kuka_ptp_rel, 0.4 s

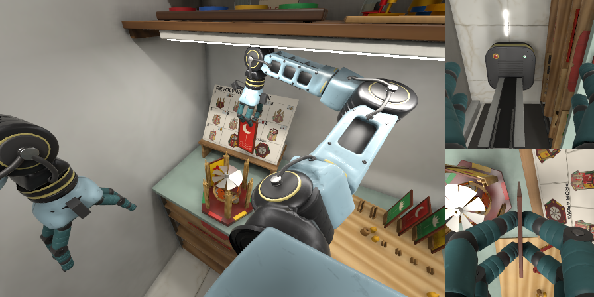R joints 57 119 -49 98 -74 94 -92, 284 -597 1149, 7 -5 -100, -22 -98 3, 0, tips 19 -6 130, 19 7 130, -19 8 130, -19 -6 130. L joints 99 2 -82 84 -81 99 -6, 401 -81 1115, 0 0 -100, 0 -100 0, 112, tips 19 66 131, 19 -66 131, -19 -66 131, -19 66 131. Torso joints 747. Base. Head -60 39. Camera 94 -78 1458, 39 -67 -63, -86 -50 0

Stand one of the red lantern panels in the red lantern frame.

R: PTP_REL {A1 0.19, A2 -0.65, A3 0.67, A4 2.19, A5 0.66, A6 0.50, A7 -1.87}
R: GRIP(0.2)
L: PTP_REL {A1 0.04, A2 -0.07, A3 0.01, A4 0.07, A5 0.02, A6 0.02, A7 0.14}
